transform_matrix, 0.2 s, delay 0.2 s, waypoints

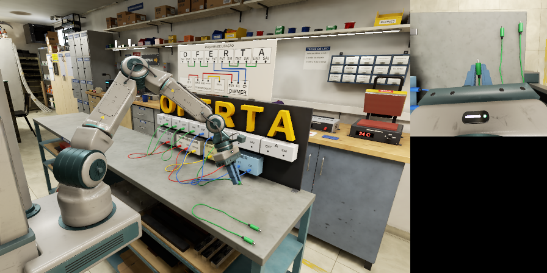R 482 -284 963, 4 -45 -89, -100 -7 0, 11. Base. Camera -177 -680 1363, 73 61 -29, 65 -76 2
matrix: 0.064 -0.997 0.036 0.482 -0.892 -0.074 -0.446 -0.284 0.447 -0.003 -0.894 0.963; gripper: 0.011
base: 0.000 0.000 0.000

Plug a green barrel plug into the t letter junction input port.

matrix: 0.317 -0.936 0.155 0.503 -0.839 -0.353 -0.415 -0.256 0.443 0.002 -0.897 0.996; gripper: 0.000
base: 0.000 0.000 -0.001
